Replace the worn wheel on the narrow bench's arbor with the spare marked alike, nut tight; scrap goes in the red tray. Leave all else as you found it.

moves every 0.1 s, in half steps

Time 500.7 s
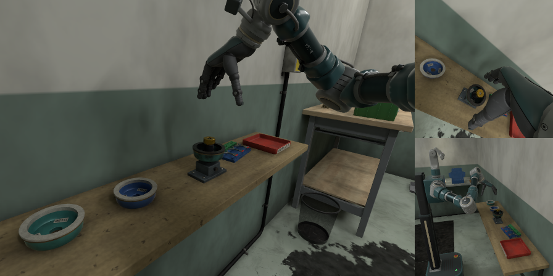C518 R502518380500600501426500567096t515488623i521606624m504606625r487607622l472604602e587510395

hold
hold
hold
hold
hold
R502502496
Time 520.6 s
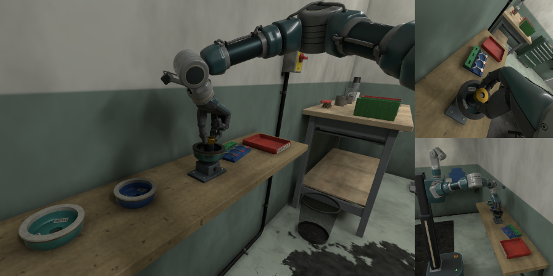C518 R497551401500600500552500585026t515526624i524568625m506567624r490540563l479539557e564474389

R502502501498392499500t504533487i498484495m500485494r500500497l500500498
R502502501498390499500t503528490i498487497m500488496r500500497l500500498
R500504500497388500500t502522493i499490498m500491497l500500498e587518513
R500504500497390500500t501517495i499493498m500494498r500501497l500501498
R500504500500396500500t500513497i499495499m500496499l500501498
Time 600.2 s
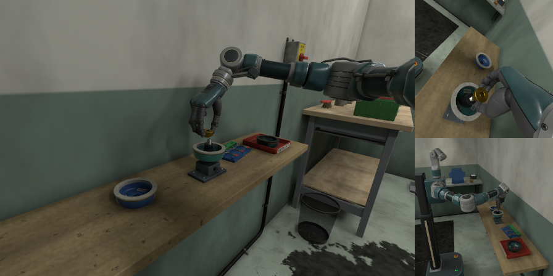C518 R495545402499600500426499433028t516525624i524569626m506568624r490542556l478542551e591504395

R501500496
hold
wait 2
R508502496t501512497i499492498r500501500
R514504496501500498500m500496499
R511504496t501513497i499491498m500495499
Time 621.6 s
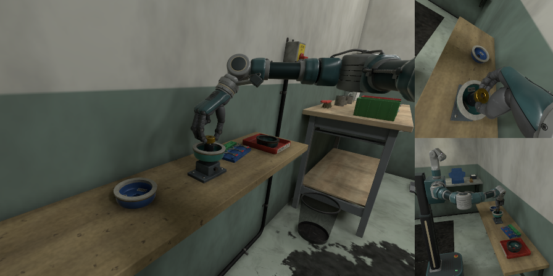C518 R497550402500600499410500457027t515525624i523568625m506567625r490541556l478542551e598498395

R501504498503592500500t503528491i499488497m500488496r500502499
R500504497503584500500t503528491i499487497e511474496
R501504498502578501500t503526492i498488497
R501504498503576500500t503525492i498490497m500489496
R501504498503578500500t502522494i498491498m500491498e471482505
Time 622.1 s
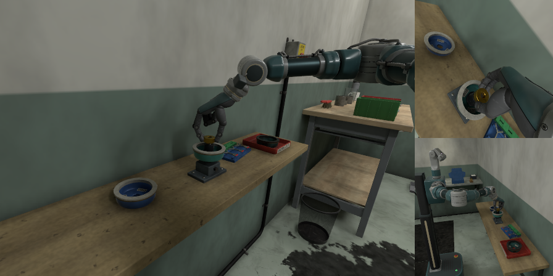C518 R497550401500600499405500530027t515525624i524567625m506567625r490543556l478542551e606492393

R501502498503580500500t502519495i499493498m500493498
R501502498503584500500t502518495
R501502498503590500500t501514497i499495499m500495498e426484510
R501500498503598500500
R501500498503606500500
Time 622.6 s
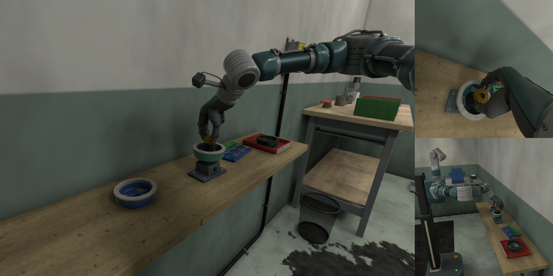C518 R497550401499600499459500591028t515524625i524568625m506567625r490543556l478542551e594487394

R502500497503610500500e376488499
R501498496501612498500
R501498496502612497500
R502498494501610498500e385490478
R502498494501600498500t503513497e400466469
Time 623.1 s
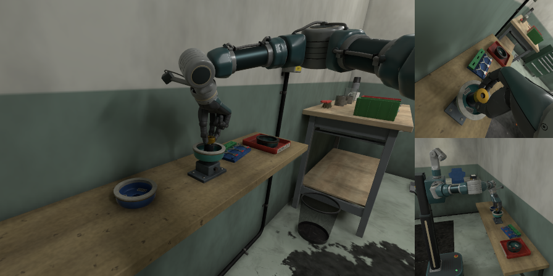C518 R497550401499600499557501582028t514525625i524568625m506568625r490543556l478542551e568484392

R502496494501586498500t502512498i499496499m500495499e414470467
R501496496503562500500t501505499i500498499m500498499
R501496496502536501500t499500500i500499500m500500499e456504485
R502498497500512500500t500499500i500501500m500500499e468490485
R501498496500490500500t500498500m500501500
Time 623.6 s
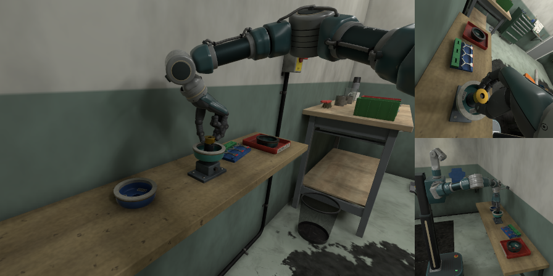C518 R497550402500600500584500554031t514522625i524569625m507569625r490543556l478542551e557477387

R501500496500464500500t500498500i500502500m500502501
R502502497498440499500t500497500i500503500m500504500
R502502497498418499500i500503500
R501502498500402500500i500501500m500502500r500499502l500499501
R501500498500394500500r500498506l500499503
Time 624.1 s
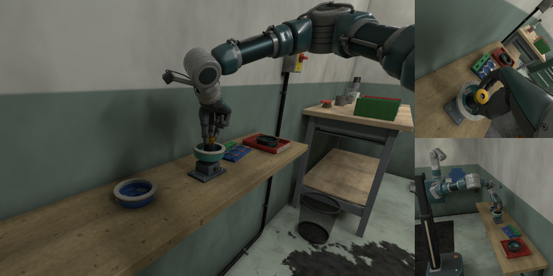C518 R497550402500600500528500596038t514520625i524572625m507573625r490542557l478541552e568474390

R502502497498392499500t501500499r500499504l500499503e577510515
R500502497498390499500l501499506
R500502497497390500500t501501500i500501500r500498504e587528510
R501502498497396500500l501499504
R502502497499402502500e558524500
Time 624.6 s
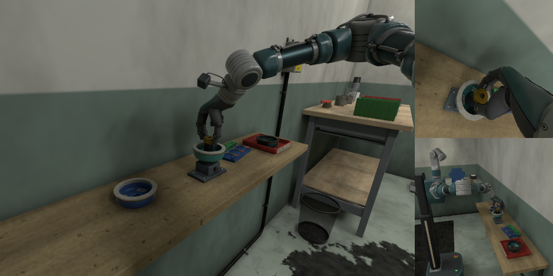C518 R497550402501600500433501575037t515521625i524573625m507573625r490539564l479539559e595478392

R501504496499410502500r500500502
R501502496497422500500
R500502497497428500500r500501501
R500502497497430500500r500501501
R501500496499430502500e484550513
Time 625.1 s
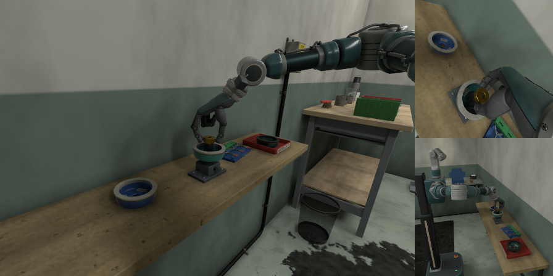C518 R497550402501600500401501512037t515521625i524573625m507573625r490540566l479539559e604483392

R501500496499428502500e476570517
R504502495497426500500e458570518
R502502494498416499500e442562515
R501500493500404500500
R498498493499396502500
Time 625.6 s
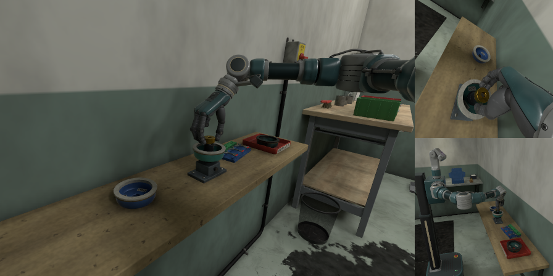C518 R497550402500600500421500438037t515521625i524573625m507573625r490540566l479539559e597498395

R499498494497392500500
R501498493497402500500e376512501
R501498493500416500500t500502500i500498500m500498500
R502498494501440498500t500506500i500495500m500495500
R504500495501464498500i500495500m500495500
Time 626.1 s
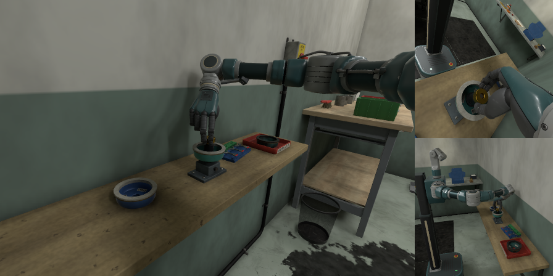C518 R497550402500600499484499401032t516522625i524570625m507570625r490540566l479539559e576501395

R504500495500490500500t500504499i499499500m500499500
R501500496501514498500t500516496i499495499m499495498r500500498l500500499
R501500496503540500500t502526492i498490497m499490496r500500497l500500497e503500502
R501502496503562500500t503531489i498487496m499487495r500500497l501500497
R501502496503584500500t503529489m500489495r500500497
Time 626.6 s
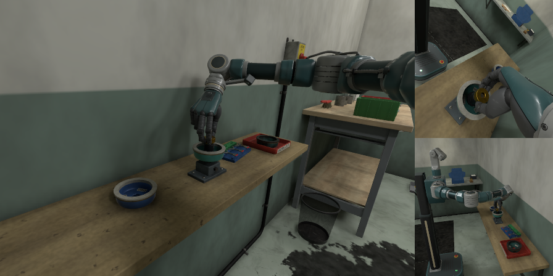C518 R497550402500600500454500411026t515526624i523567625m506567624r490540563l479539556e582500396

R501502496503602500500t504530489i499486496m500487495r500500497l501501498
R501502496503606500500t504528490i499487496m500488496r500500497l500500498
R500502497503602500500t504526491r500500497l500500498e550476491
R500502497502594501500t504523493i498490497m500490497r500500497l500500498
R500502497503584502500t504520495i498492498m500492498l500501498e517476495
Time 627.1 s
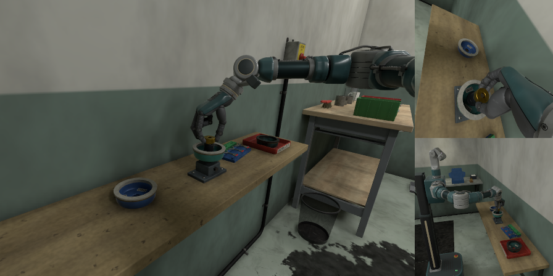C518 R497550402500600499402500482026t514526624i524567625m506567624r490540559l479540553e603496394

R501502498503576500500t503512497i499496499m500496499r500501498l500501498
R501502498503574500500
R501502498503576500500t502512497i499495499l500501499e478476503
R501502496502576501500t502517496i498492499m500494498r499501499
R500500497502578501500t502520495i498491498m500492498
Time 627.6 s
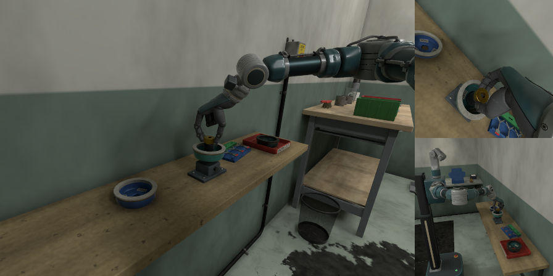C518 R497550401500600500413500550027t516525624i524568625m506567625r490541557l478541551e605490393

R500500497502586501500t503524493i498489497m500490497r499501499e436486510
R500500497503594500500r500502499
R500498497503602500500t502522494i498490497m500492497e397482508
R500498497503608500500t502520495i499491498m500493498
R500498497501610498500t502518495i499493498m500494498e377492497
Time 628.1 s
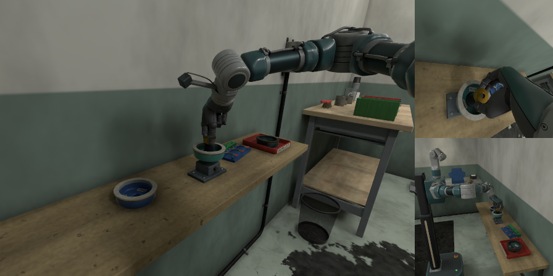C518 R497551401500600500487500599027t515525624i524567625m506567625r490543556l478541551e586486394

R501498496500612500500t502517495m500495498
R501498496503612500500t502515496i499495498m500496498e386500483
R501496496501608498500t503513497i499496499e391480473
R502496494501594498500t503515496i499495499e405470468
R501494496500576500500t502512497i499495499e426480472
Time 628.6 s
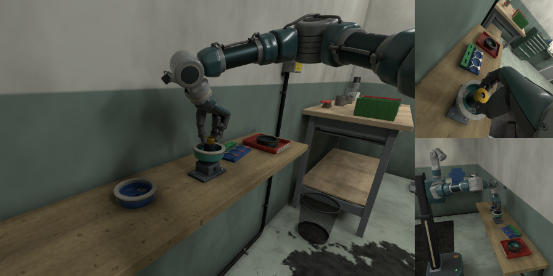C518 R497551401500600500573500568027t515525624i524568625m506568625r490543556l478541551e562481390

R501494496500552500500t500504500i500498500m500499500
R501496496500532500500t500499500i500500499m500501500e458502485
Rt501499500i500501500m500501500
R499498494499504502500t501499500i500502500m500502500
R502500494t500498500i500503500m500502500
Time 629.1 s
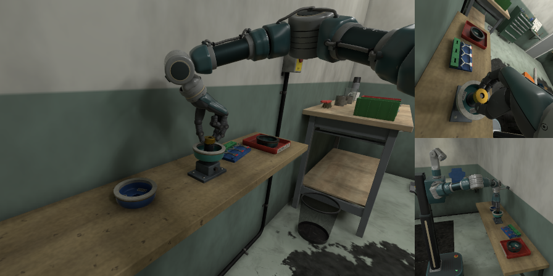C518 R497550401500600500586500551032t514523625i524569625m506570625r490543556l478541551e557478387

Ri500503500m500502500
R501502496500498500500t500498500i500502500m500502500
R501502496500490500500r500499502l501498503
R501502496500476500500m500501500r500498506l500498505
R502500497500454500500t501500500i500501500r500499504
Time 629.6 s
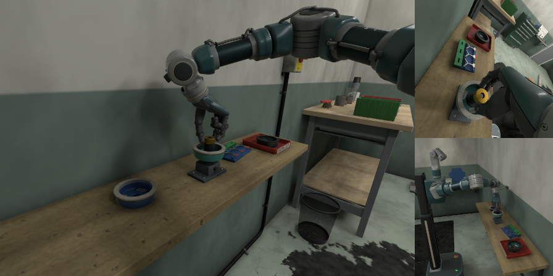C518 R497550401499600500578500563036t514521625i524572625m506572625r490541560l478539555e558477388

R502500497498432499500r500497504
R502500497498412499500r500498504l501500502e535492507
R501502498500398500500
R500502497500392500500l501500502e570502515
R500502497498390499500r500501502l500500502
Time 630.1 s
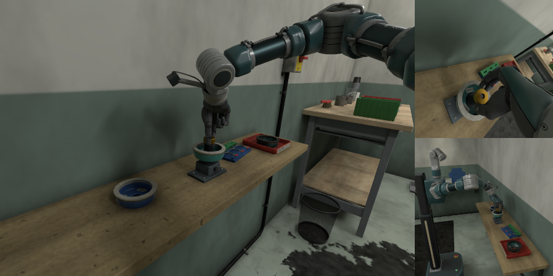C518 R497550401500600500499500600037t515521625i524573625m506572625r490540565l479539558e575474391

R501502498498390499500e585520511
R501502498497392500500
R501502496497400500500e570528505
R502502497499406502500
R501504496499414502500
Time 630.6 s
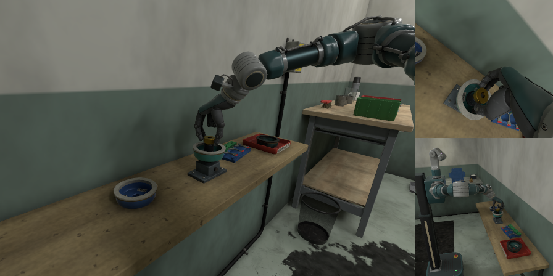C518 R497550401501600500418501557037t515521625i524573625m506572625r490540566l478539559e600480392

R500504497497424500500
R500502497497430500500
R500500497497432500500e487536510
R501500496497432500500e482554514
R502502494499430502500e470560515
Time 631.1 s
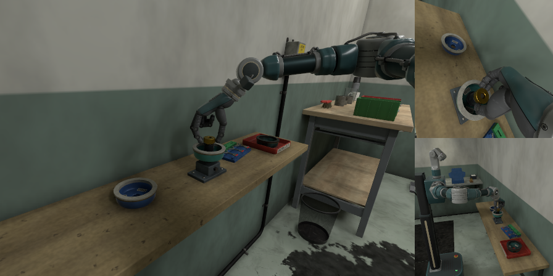C518 R497550402500600500400500495037t515521625i524573625m506572625r490540566l478539559e604488393

R502502494499424502500e458564515
R502500494500412500500e436566516
R501500493498402499500
R499500494497394500500
R499498494497394500500
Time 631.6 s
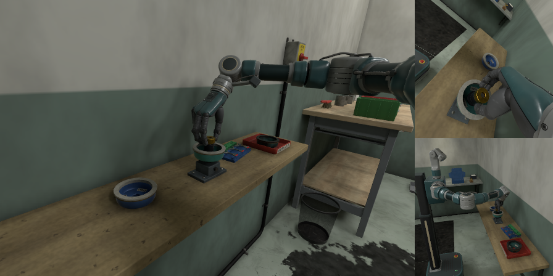C518 R497551402500600500440500420037t515521625i524573625m506572625r490540566l478539559e591501396

R501498493499406502500e379508498
R501498493500424500500t500504500i499498500m500497500
R502498494501448498500t500506500i499496500m500495500
R504500495501472498500t500501500
R501500496501496498500i500496501
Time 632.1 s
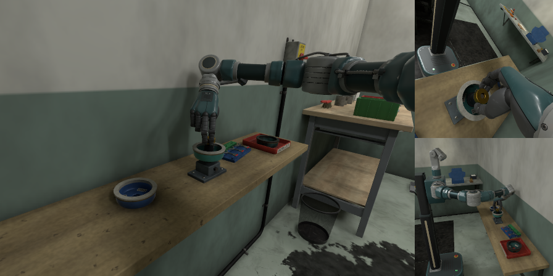C518 R497551402500600499487499401032t515522625i523569625m506568625r490540566l478539559e575501395

R501500496503520500500t500508498i500499500m500498499
R501500496503546500500t501523494i499493498m500492497r500500498l501500498
R502502497503568500500t502529491i499490496m500489495r500500497e536502503
R502502497503590500500t504529491i499490497m500488495r500500497l501500497
R501502496503604500500t505530490i499489497m500487495r500500497
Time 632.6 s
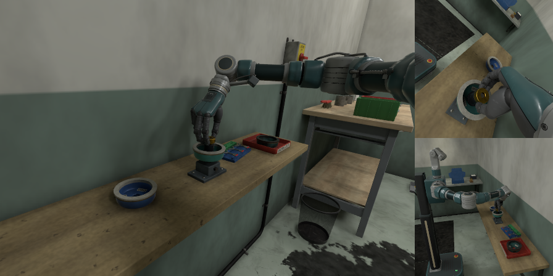C518 R497551402500600500434500425027t513525624i524567625m506567624r490540563l479539556e588501396

R501502496502606501500t506533488i498487496m499485494r500500497l500500498
R502502497502600501500t506530490i498489497m499487495r500500497l500500498
R502502497503592500500t505527491i498491497m499488495r500500497l500501498e529466492
R501502496503584500500t505524493i499491498m500489496l500501498
R501502496503578500500t504521494i499492498m500490497r500501497l500501498
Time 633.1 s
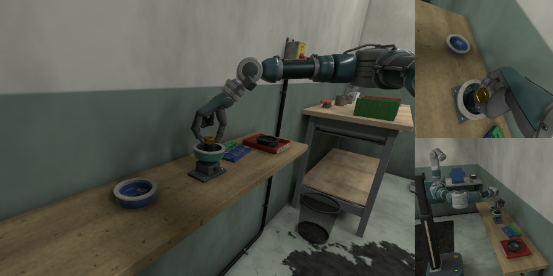C518 R497551402500600500400500501027t515525624i523568625m505567625r490540559l479540553e605495393

R502502497503578500500t504520494i499492498m500491497l500501498
R501502496503578500500t503519495i499493498e473476504
R501502496502578501500t503518495r499501499l500501499
R500500497503584500500t503521494i499491498m500490496
R500500497503590500500t503523493m500489496r500502499
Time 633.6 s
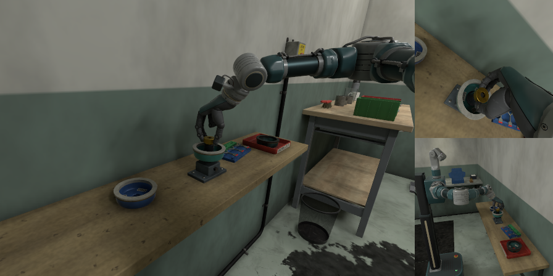C518 R497551402500600499428501569027t516525624i523568625m505567625r490542556l478542551e602491393

R500498497503598500500t503524492i499489497e410486510
R500498497503604500500t503525492m500489496r500501499
R498498496503610500500e379490501
R498496496503612500500i498490497
R499496494504610498500t503524493e380500487
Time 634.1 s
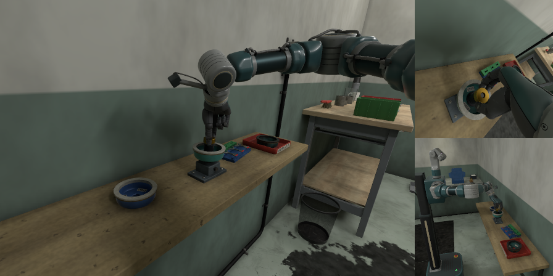C518 R497551401499600499519501598027t515525624i524567625m506567625r490543556l478542551e578488394

R499496494504610498500t503523493i498491498m500490496e386478476
R499496494503602500500e395462468
R501494496503586500500t503521494i499492498m500491496e415468469
R500494497500564500500t501510498i500496499m500495498e435490476
R500494497500542500500t500499500i500499500m500499500e452500483
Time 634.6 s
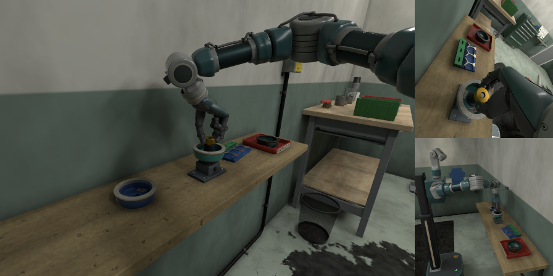C518 R497552401500600499583500556028t514525624i524568625m505568625r490543556l478542551e559480389

R501494496500516500500i500501500m500500499e466494485
R501496496500492500500t501498500m500501500
R501498496500466500500t500498500i500502500m500502500e491494495
R502502497500442500500t500497500i500502500m500502500
R501502498500420500500t500498500
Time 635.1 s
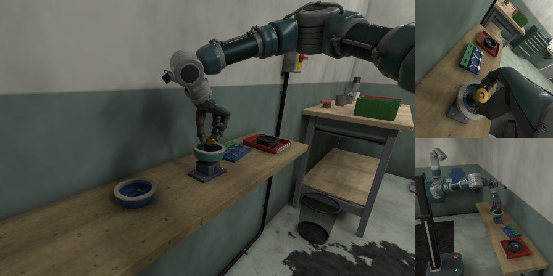C518 R497551401500600500564500577035t515521624i524571625m505571625r490543556l478542551e561475388

R501502498498404499500m500501500r500499502l500499501
R501500498498394499500m500501500r500497503l500499503
R502502497500390500500i500501500m501501500r500498506l500499503
R502502497500390500500m501501500r500499504l501499506e586520514
R502504497498392499500
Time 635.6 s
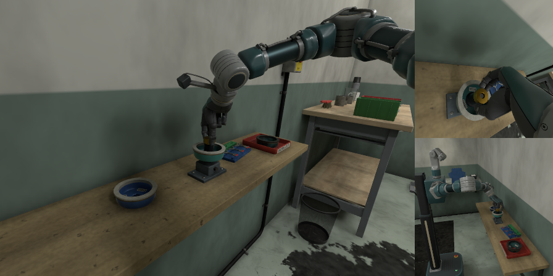C518 R497551401501600500468500595036t515521624i524572625m506572625r490540561l478540556e584476392

R500502497497396500500r500500502l501499504e576526504
R501504498497402500500r500500502
R502502497497410500500r500500502
R501502496497420500500r500500502l500500501e517514501
R500502497499430502500r500500502
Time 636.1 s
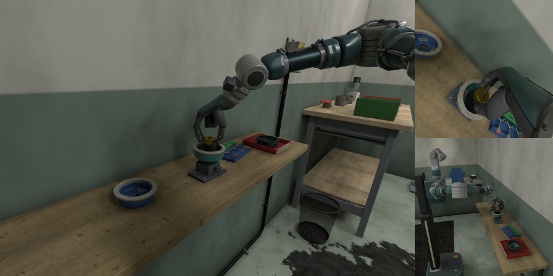C518 R497551401501600500408501539037t515521624i524572625m506572625r490540564l479539559e603481392

R500502497499434502500r500500502e494526508
R501502496497432500500e487550513
R501500496497430500500e478562515
R502500494499430502500e465562515
R502500494500420500500e446564516
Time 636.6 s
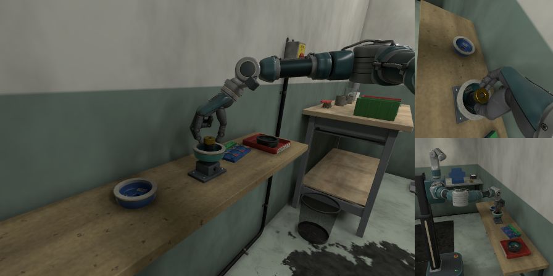C518 R497551402500600500403500476037t515521624i524572625m506572625r490540566l479539560e604492393

R501502493498408499500
R501502493497398500500
R499498494499392502500
R501496493499398502500
R501498493498412499500e380508497
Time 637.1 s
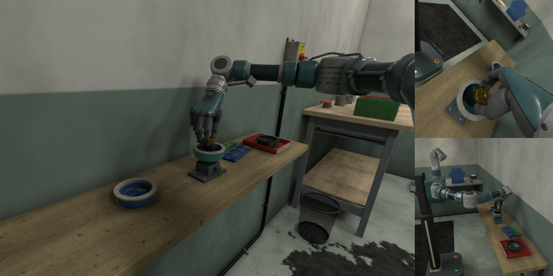C518 R497551402499600499461499408037t515521624i524572625m506572625r490540566l479539560e584501396

R502498494500432500500t500505500i500495500m500496500
R502498494501456498500
R504500495501478498500t500499500i500495500m500496500
Rt501512498i499496499m500497499r500500499l500500499
R501500496t502528492i498490497m499490496r500500497l500500497
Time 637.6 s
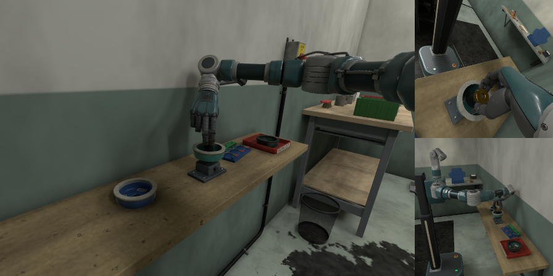C518 R497551402500600499489499401029t515523624i524567625m506567625r490540565l479539559e574501395

Rt504541484i498483494m499484493l501500497
Rt504537484r500500497
R501498493501504498500t504534487m500484494r500500497l501501498
R501498493503514500500t503530489i497485495m500486495r500500497l500500498
R501500493502532501500t503525492i498488497m500489497r500500497l500500498
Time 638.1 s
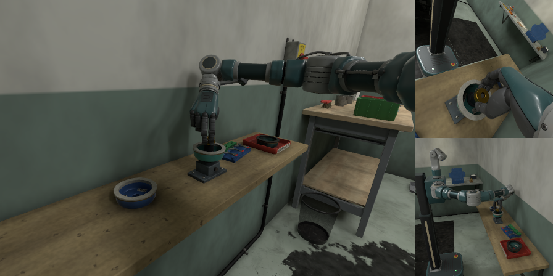C518 R497551402500600500482500402026t515525624i524566625m506566624r490540560l479540555e575501395

R499500494502556501500t502519495i498492498m500493498r500500497l500500498e522504505
R499502494503574500500t501514497i499495499m500495499l500501498
R501502496503586500500t501511498i499496499m500497499r500501498l500501498e553500501
R500502497502592501500t501509498i499498499m500498499l500501498
R501504498502592501500t502508499i499498500r499501499
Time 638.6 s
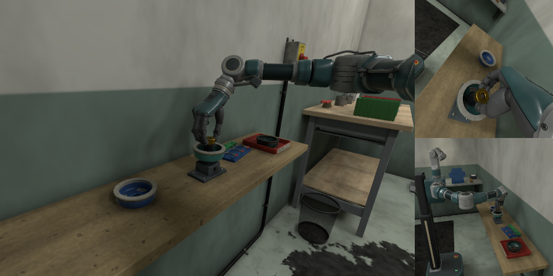C518 R497551402500600500420500440028t514524625i524567625m506567625r490541557l478541552e594499395

R501504498502590501500t502510498i499497499m500497499r499502499e538486494
R501504498501588498500t502514497i499494499m500494499
R501502498503584500500t503518495i499492498m500493498
R502504497503580500500t503519495i499491498m499492498l500501500
R502504497503578500500
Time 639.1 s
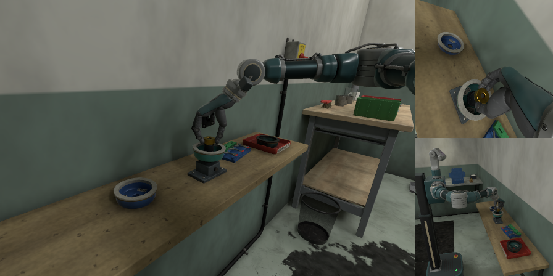C518 R497551402500600500401500514027t515525624i524567625m506567625r490542557l478542551e606495393

R502504497501580498500t502517496r500501499e472500506
R501502498500584500500t502516496i499492498m500493498
R501502498502582501500t503515496
R501500498503578500500t504513497i498494498m500494498
R501500498503562500500t503506499i499497499m500497499
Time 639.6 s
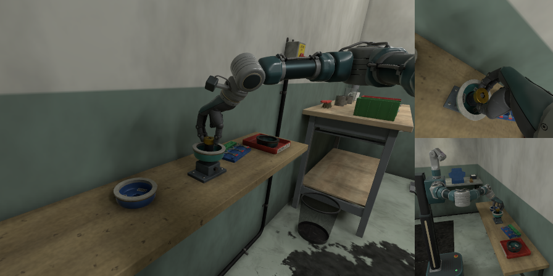C518 R497551402500600500435500576026t510525624i524567625m506566625r490543556l478542551e600494394

R499500494503540500500t502500500i500501500m500501500
R499500494500520500500t503499500m500502500
R499500494498508499500t504498500i500501500m500503500
Rt502499500i500502500m500503500
Rt501497500i500504500m500504500
